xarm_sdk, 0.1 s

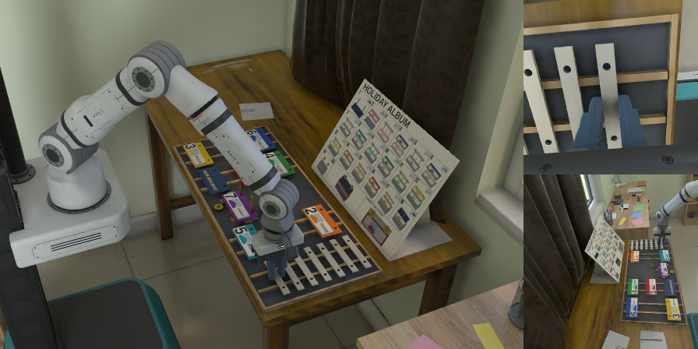R 428 -444 30, 0 0 -100, -100 1 0, 15. Camera -32 -1389 1112, 32 73 -60, 92 -40 1
arm.set_servo_cartesian([428.3, -444.4, 30.5, 179.8, 0.0, -90.3])
arm.set_gripper_position(115)

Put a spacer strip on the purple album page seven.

arm.set_servo_cartesian([428.4, -444.5, 37.2, 179.8, 0.0, -90.3])
arm.set_gripper_position(0)
